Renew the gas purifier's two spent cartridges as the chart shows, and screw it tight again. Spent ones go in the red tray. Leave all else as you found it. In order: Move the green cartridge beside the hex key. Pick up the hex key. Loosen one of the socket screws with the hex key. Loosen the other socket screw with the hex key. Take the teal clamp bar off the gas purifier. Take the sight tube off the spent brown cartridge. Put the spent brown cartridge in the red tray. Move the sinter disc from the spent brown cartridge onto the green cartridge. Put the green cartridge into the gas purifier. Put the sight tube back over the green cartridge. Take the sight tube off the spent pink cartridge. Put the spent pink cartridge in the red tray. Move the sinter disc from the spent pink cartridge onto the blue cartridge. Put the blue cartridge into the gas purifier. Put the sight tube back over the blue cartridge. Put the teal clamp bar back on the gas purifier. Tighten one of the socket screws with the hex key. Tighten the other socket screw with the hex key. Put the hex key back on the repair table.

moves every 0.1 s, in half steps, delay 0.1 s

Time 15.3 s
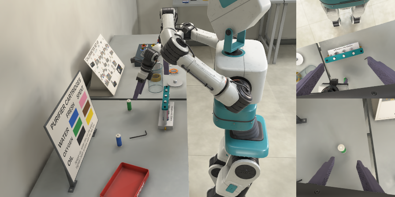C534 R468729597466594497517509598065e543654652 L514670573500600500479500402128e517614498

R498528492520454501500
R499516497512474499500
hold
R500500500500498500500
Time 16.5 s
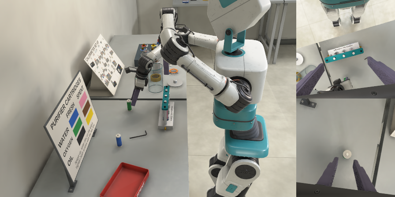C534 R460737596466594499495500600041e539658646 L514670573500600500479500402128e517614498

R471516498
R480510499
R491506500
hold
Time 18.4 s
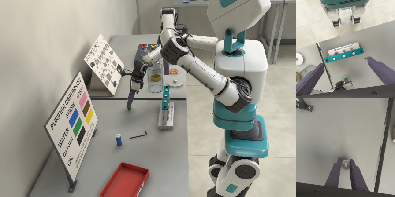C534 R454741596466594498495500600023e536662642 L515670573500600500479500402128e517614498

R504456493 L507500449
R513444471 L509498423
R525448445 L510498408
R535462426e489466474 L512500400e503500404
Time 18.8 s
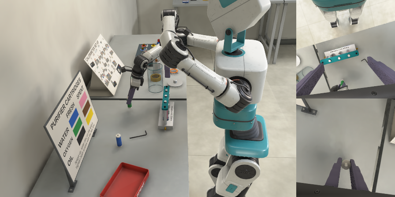C534 R457732591466594498495500600023e535656641 L516670560500600500479500402128e516614483

R540478417 L510500399e509504403
R542494412 L512500400e512512405
R542510412 L512500400e516516406
R539526419 L510500404e519520413
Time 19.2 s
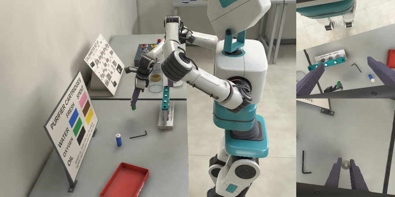C534 R465728573466594498495500600023e532652632 L519671538500600501479501402128e519617461

R534540432 L509498414e522522424
R521548457 L508500438e517518446
R509548480 L505500460e511512467
R503536495 L503500481e506504485
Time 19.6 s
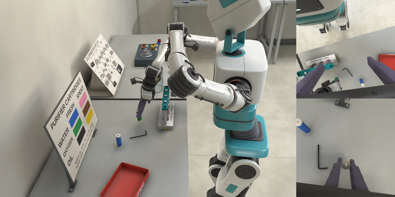C534 R471737560466594498495500600023e529657626 L521670522500600501479501402128e523621448

R502522501500500500519
R500508500
hold
hold
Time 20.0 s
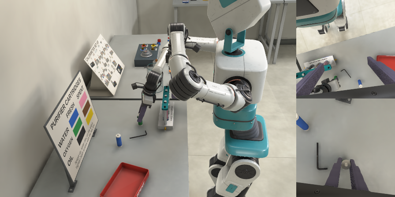C534 R472741560466594498495500600024e529658625 L521671521500600500479500402128e523621448

hold
hold
hold
R499500502
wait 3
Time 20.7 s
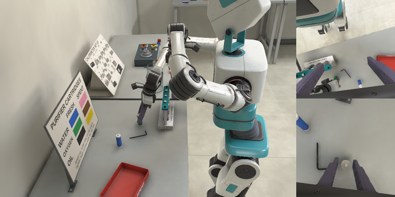C534 R472741560466594498495500600042e529658625 L521670521500600500479500402128e523621448

R500474500
R500448500 L496502500500500500491
R502438501496506500500 L482516504500496500500
R504444502492518498503 L464536508500492500476
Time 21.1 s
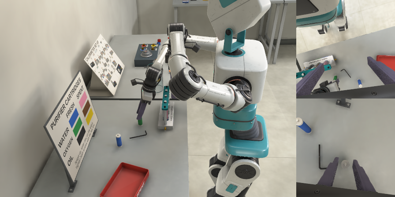C534 R472734560466594498496501600042e529655626 L520671521500600500479500402128e523621448

R506452510481536497500 L445556514500488500500
R510464519473550495505 L432568518500484500485
R515470524472556494500 L428572521500484500500e475526516
R516472525471558491500 L429574519501484503485
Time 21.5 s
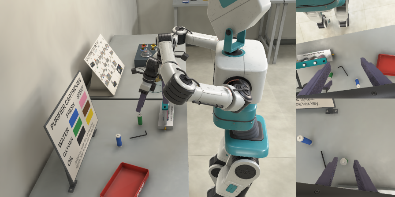C534 R474723564467594493531518593047e533651634 L506686525501600500490500400089e517627451

R519474528471558491500 L428574516501484503500
R520478531472558489505 L429574519502484501485
R517480532473558488500 L429576519502484501500
R518480530471558487500 L432576518499484502500
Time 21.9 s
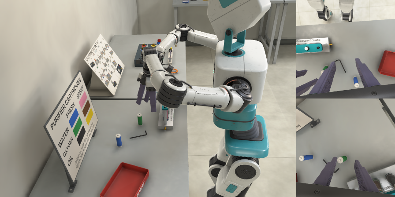C534 R477718570469594487565531569052e536651641 L492700528501600500501500400059e512633455

R520480531473558488500 L433578516499484502500e476528533
R522482532473558486504 L434578517501484503500
R520482531473558483500 L434580517501482503500
R520482531474556481500 L437582516501482503497
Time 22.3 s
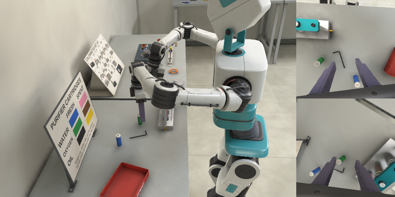C534 R482714576472594480590533527056e543652651 L477717531501600499513499401059e506640462

R519482533475556482500 L447582515501484503500
R521482534475558482504e536496535 L460580511501486503500
R521482534475558480500e537496533 L477562506
R521482534475556478503e536498530 L489540503502496501500
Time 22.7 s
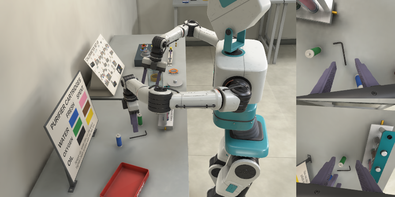C534 R486710584474593473596521479060e550652659 L467735534501600499525499403056e502650469

R522484532475556478500 L497520501502498501500
R522484532476556476500 L500506500
R521484534477556474500
R519484533477556474504
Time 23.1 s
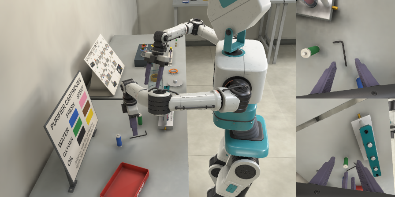C534 R491706591477591466579497439063e558653666 L467739534500600500525500403056e501653470

R521484534477554474500
R521484534478554473500
R521484534478554473500
R521484534479554471500
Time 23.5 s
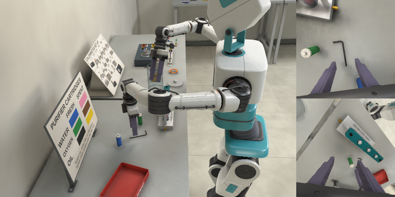C534 R495702599480589460544471415067e566653671 L467739534500600500525500403056e501653470

R521484534480554469500
R521484534480554469503e534494513
R521484534481552467500e532496512
R521484534481552467500e533496511
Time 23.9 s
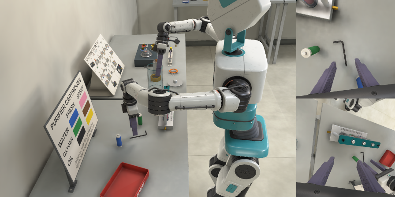C534 R500699606482587454498453412067e574653675 L466739534500600500525500403056e501653470

R521486534480552465500
R520484535481552463500
R521486534483550464500
R521486534483550464500
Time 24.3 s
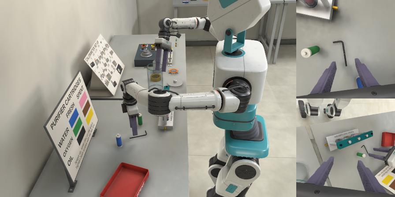C534 R505695615486583447446448433070e583653677 L466739534500600500525500403056e501653470

R522486535484550462500
R521486534485550460500
R521486534486548459500
R521484534484548458500
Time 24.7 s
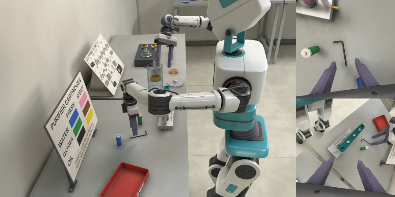C534 R509692621489581442416461462070e587654678 L467739534500600500525500403056e501653470

R522484536484548458500
R522486535486546459500
R518488530488540462500
R515490524492532468500
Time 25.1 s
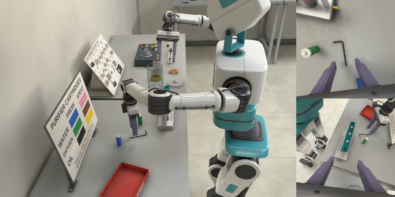C534 R514689630492576436400492502070e592654679 L467739534500600500525500403056e501653470

R509496514496518482500
R503498504498506495500
R500500500
hold
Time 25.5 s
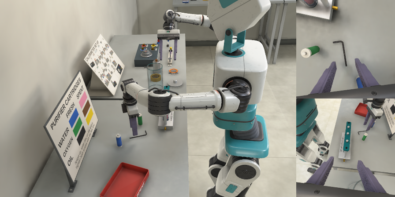C534 R515688631493576435401500511070e593654679 L466739534500600500525500403056e501653470

L500502500500500500481
L499520502
L499538502500500500462
R500500500 L499546502e496514512
L500542500e497512510
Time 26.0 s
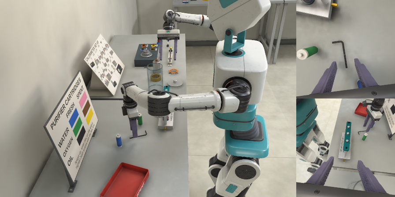C534 R515688631493576435401500510070e593654679 L466746534500600500525500403030e501656472

L500530500e498514504
L500518500
hold
hold
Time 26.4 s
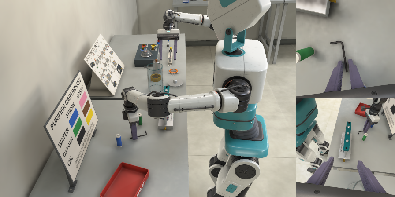C534 R515688631493576435401500510070e593654679 L466750534500600500526500403018e501658472

L499500502500500500482
hold
L500500500
hold
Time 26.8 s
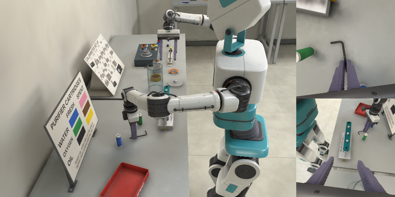C534 R515688631493576435401500510070e593654679 L466750534500600500526500403005e501658472

hold
hold
R501498480507480517497 L502472501501500498500
R504496459514458537493 L506442501504498493500
R506492446518446548500 L530424507515494476500
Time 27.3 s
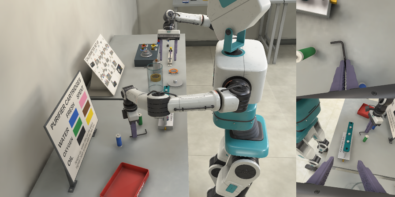C534 R515688628493577437400490500070e593654679 L466746535501600501526501403005e501657472

R509492441520438551489 L561418514526488455500
R507492440520434551500 L583416519532486444500
R507492440521434550496e488482496 L595418521534486441500
R508492438522432548500e482482495 L602422525536486440500
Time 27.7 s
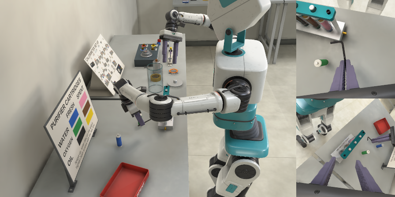C534 R517686616490583445423459452055e591653679 L480728538532592521536509407005e503656464

R507492440523432546496e474484493 L605424524536486440500
R507492440522430543500 L606424522535486439500
R507490440523428542496 L603426523535488439500e521536452
R507492440524428540500 L600428521534488441500
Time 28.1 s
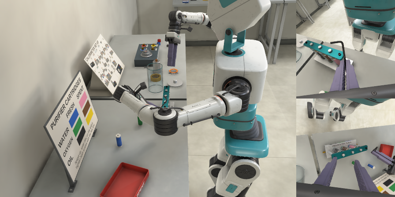C534 R519684601486588455484454413047e583648676 L506710544565557550552514416005e508664451

R507492440525428538497 L590432518532488444500
R508492438524428535500e450472478 L568448513524490459500
R507492440525426534496e449466473 L545468508515492472500
R506492442526424532500 L522486505507496486500
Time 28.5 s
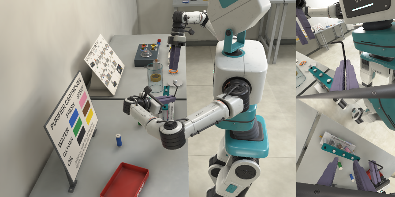C534 R521682587483592465545475414040e571642671 L521698547573525563563511423005e513670443

R507492440527424530500 L508498502503500495500
R507490440528424528500 L500500500
R509492441529424527500
R509492441529424522500
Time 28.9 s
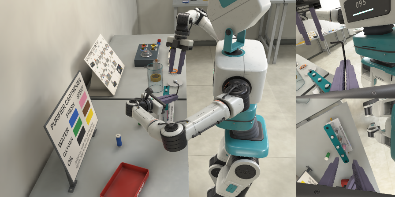C534 R522680576481595474584502446040e561637663 L522698547574522564563511423005e513671442

R507490440530422520500e445466433
R507490440531422519500e452464429
R507492440530422516500e454470424
R507490440531422514500
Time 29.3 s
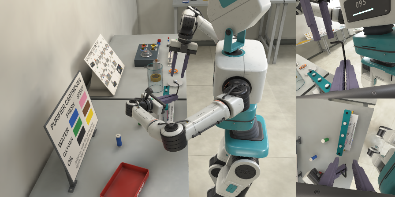C534 R524679563478596484597523505040e549630648 L522698547574522563563511423005e513671442

R506490442529424513500
R506492451525436509500
R505496464520452506500
R503498481510474503500
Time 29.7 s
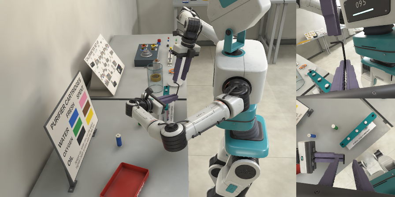C534 R525677551477597493578523558040e541625631 L522698547574523563563511423005e513671442

hold
hold
hold
R496514498500500500493
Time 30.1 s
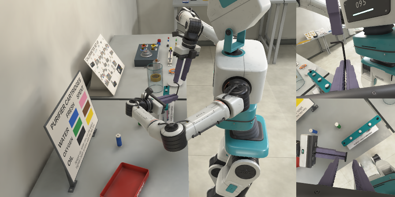C534 R526676550476597494574522564040e540625628 L522698547574523563563511423005e513671442

R492530498500500500481
R488546498
R486554497499502502477
R488546496
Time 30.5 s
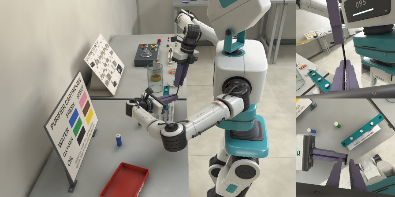C534 R523684549476597494574522564016e538628628 L522698547574523564563511423005e513671442

R492530498
hold
R500504500
hold
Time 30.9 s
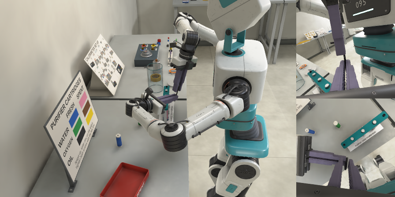C534 R522690549475597494574523563016e536631628 L522698547574523564563511423005e513671442

R500500500500500500484
hold
hold
hold
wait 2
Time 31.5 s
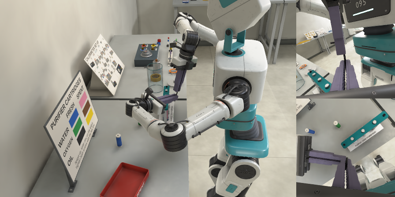C534 R522690549475597494574523563005e536631628 L522698547574522564563511423005e513671442

hold
hold
L500500500500500500517
hold
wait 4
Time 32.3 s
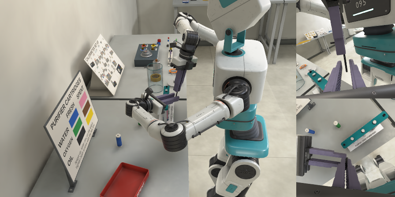C534 R522690549475597494574523563005e536631628 L522698547574522564563511423022e513671442

L490498493
L475492478
R497502501495522497500 L450492467484496505515
R491504500485564490500 L424500464453490516500
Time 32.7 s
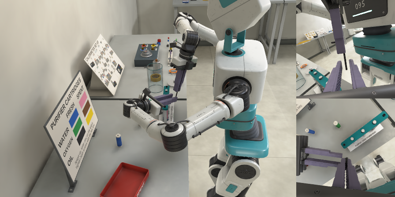C534 R522690549476597494575523562005e536631628 L518697544574524563563510423022e513671442

R486504501480592487500e505486498 L406508468433484523530
R486504501480602487500 L396512479427478527500
R486504501481604490500 L392514486428472530539
R486504501482604491500 L390516489429468531500
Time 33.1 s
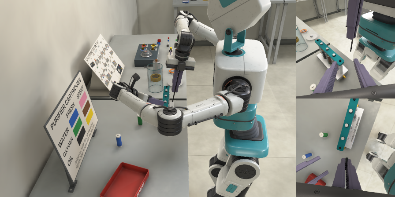C534 R519691549482598495597518486005e537628627 L494699537555568548576484437066e508653450

R486504501483604489500 L387514492434464535504e483422575
R486504501485604490500 L385514496436462539500e491424581
R486504501487606491500 L389512496442460542500
R486504501488606489500 L395510497448460543500
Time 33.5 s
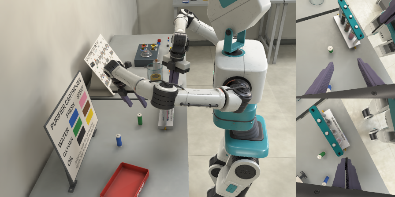C534 R516692549487599497558505418004e538626625 L469701535523595520594483470070e505638467

R484504501490606490500e508480489 L412506499462466538500
R484504501491606491500 L438504501474478527500
R487504500493606492500 L464504499486488518500
R487504500493606492500
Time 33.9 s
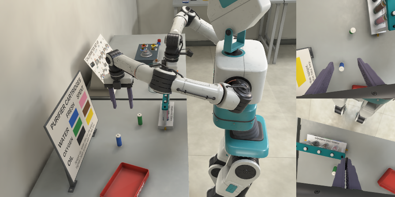C534 R512693550493600498481497402004e540622622 L455702535501600501600499491070e505634479

R486504501495606493500 L497502501
R486504501498606492500 L499500502500500500500
R486504501499600493500
R487504500500590496500
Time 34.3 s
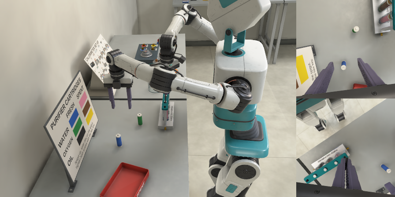C534 R509694550498600499416498445004e541618618 L455702535500600500600500491070e505633479

R491502500500568496500
R495500502501540498500
R497500501500518500500
hold
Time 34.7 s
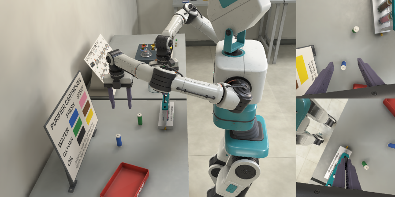C534 R508694550500600500403500477004e541617616 L455702535500600500600500491070e505633479

hold
R501510503500486500500
R503518504500472500500
R502522505500468500500
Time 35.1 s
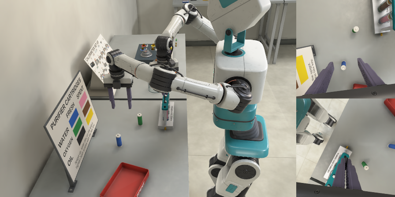C534 R508696550500600500405500468004e541618617 L455702535500600500600500491070e505634479

R500520504500470500500
R501516503500482500500
R502510501
R500508500
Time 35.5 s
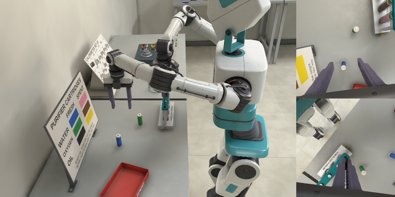C534 R508700551500600500411500455004e539620618 L455703535500600500600500491070e505633479

R500506500500498500500
R500508500500494500500
R500508500500486500500
R502506501500472500500
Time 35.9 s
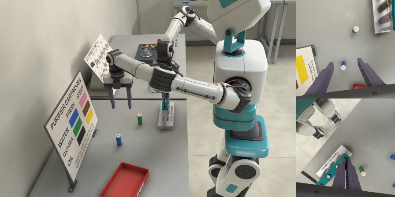C534 R508701551500600500412500452004e539621618 L455702535500600500600500491070e505633479

R501504503500462500500
R501504503500472500500 L500500500
hold
hold
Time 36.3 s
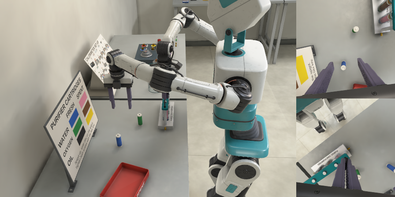C534 R508701551500600500424500435004e538623619 L455702535500600500600500491070e505633479

R502502501500452500500
R504502505500404500500
R503502506500388500500e489524512
R502502505501388498500
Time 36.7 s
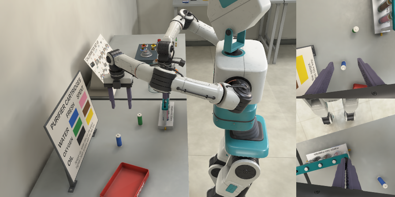C534 R509702552500600500461500408005e537626621 L455702535500600500600500491070e505633479

R499502506501388498500
R499502506498388499500
R497502505498388499500
R497500505500388500500
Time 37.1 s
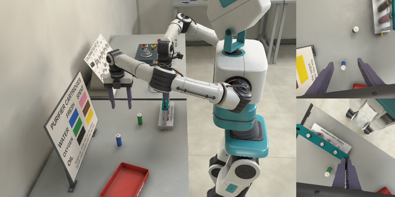C534 R509702553500600500553500415005e534633624 L455702535500600500600500491070e505633479

R495500504500388500500
R494502503498388499500e494520506
R493500501498388499500
R494500499500388500500
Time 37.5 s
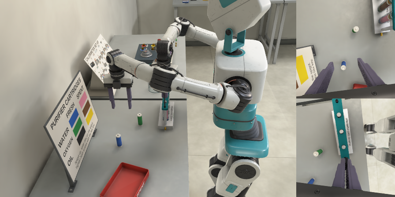C534 R507702554500600500599500484004e532638625 L455702535500600500600500491070e505633479

R494500499500388500500
R495500497500388500500
R496500495498388499500
R496502495498388499500
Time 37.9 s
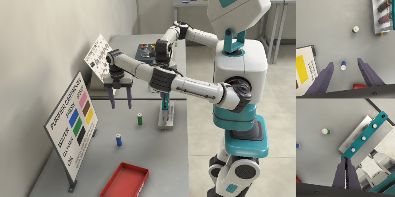C534 R506701554500600500583500555004e531641624 L455702535500600500600500491070e505633479

R497500494500388500500
R498500492500388500500
R499500493501388498500
R501500494500388500500
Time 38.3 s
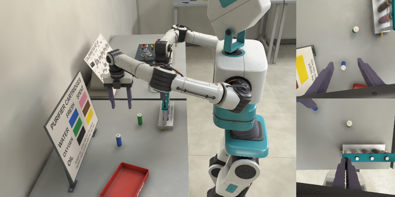C534 R505701553500600500513500599004e530646623 L455702535500600500600500491070e505633479

R504500493498388499500e497508496
R504500493500398500500
R502494496501440498500
R501488498501490498500
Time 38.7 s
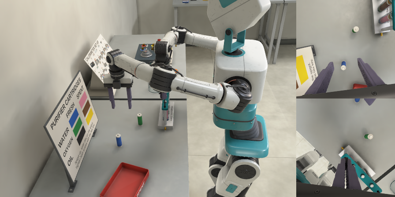C534 R506701551499600500440500580004e529648621 L455702535500600500600500491070e505633479

R499488502500542500500
R497494505499578502500
R498500508500592500500
R499502506500594500500
